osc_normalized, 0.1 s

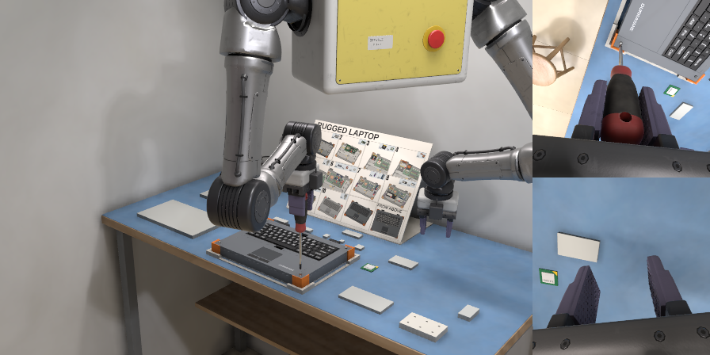R 171 -282 119, 14 -11 -98, -62 -79 0, 52. L 207 77 216, 0 1 -100, 68 -73 -1, 31. Base. Camera -1154 623 829, 89 -30 -34, -32 -95 -1

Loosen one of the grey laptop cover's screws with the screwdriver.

[0.000, 0.000, 0.000, 0.000, 0.000, 0.000, -0.11, -0.003, -0.005, 0.003, 0.002, 0.000, -0.361, 1.00, 0.000, 0.000, 0.000]
